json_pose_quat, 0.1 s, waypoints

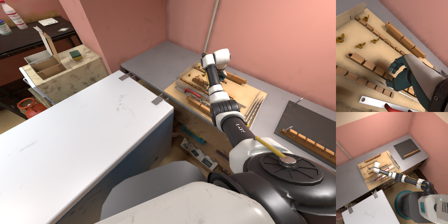R 565 -521 64, -11 20 -97, 45 -86 -22, 25, tips 15 27 125, 24 67 126, 6 66 125, -10 40 66, -22 39 60. Base. Head -19 53. Camera 77 -30 609, 54 -20 -81, -33 -94 1
{"arm": {"position": [0.565, -0.521, 0.064], "rotation": [0.109, -0.965, -0.238, 0.030], "gripper": 0.025, "thumb": [0.015, 0.027, 0.125], "index": [0.024, 0.067, 0.126], "middle": [0.006, 0.066, 0.125], "ring": [-0.010, 0.040, 0.066], "little": [-0.022, 0.039, 0.060]}, "base": [0.000, 0.000, 0.000], "head": [-0.339, 0.921]}

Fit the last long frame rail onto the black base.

{"arm": {"position": [0.566, -0.522, 0.055], "rotation": [0.108, -0.964, -0.241, 0.028], "middle": [0.006, 0.067, 0.125], "ring": [-0.010, 0.040, 0.065], "little": [-0.021, 0.039, 0.059]}, "base": [0.000, 0.000, 0.001]}
